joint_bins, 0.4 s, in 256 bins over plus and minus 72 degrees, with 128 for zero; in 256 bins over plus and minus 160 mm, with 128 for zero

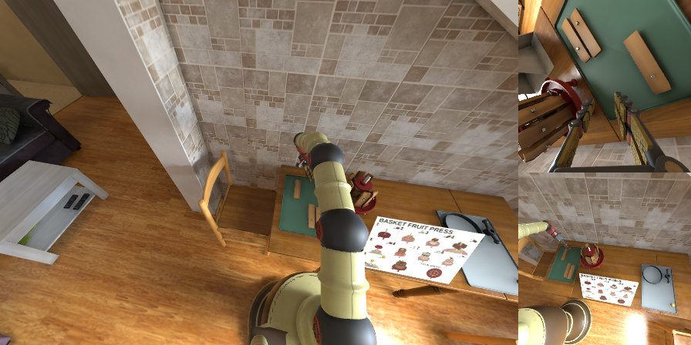R joints -3 60 17 53 -27 71 54, 732 -84 851, -26 -44 -86, 55 67 -51, 42. Torso joints 265. Base. Camera 56 199 1749, 61 6 -79, 9 -100 0

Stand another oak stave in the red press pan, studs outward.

132 134 124 124 164 124 64 81 128 128 128 128
